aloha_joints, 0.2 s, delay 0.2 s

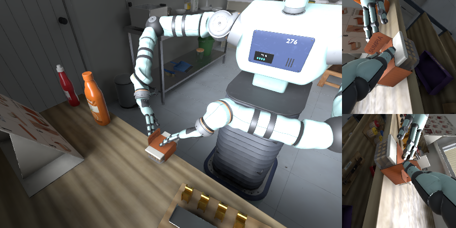R joints 41 87 -55 107 115 -16 -59, 514 -330 758, 38 -1 -93, 45 87 17, 24, tips 47 87 62, 22 119 84, 3 129 86. L joints 75 17 -68 85 58 -66 32, 514 -128 752, 23 8 -97, -38 92 -1, 25, tips 47 -87 62, 23 -121 80, 3 -128 86. Torso joints 163. Camera 870 90 1258, -61 -48 -63, -61 79 -2
[1.305, 0.298, -1.187, 1.491, 1.010, -1.159, 0.562, 0.31, 0.047, -0.087, 0.062, 0.023, -0.121, 0.080, 0.003, -0.128, 0.086, 0.713, 1.524, -0.966, 1.859, 2.014, -0.280, -1.028, 0.30, 0.047, 0.087, 0.062, 0.022, 0.119, 0.084, 0.003, 0.129, 0.086, 0.163]

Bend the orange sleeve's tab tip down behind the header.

[1.310, 0.293, -1.190, 1.482, 1.021, -1.165, 0.558, 0.29, 0.047, -0.087, 0.063, 0.023, -0.119, 0.082, 0.005, -0.127, 0.089, 0.678, 1.513, -0.982, 1.879, 1.533, -0.192, -0.561, 0.29, 0.047, 0.088, 0.062, 0.023, 0.120, 0.082, 0.004, 0.129, 0.085, 0.163]
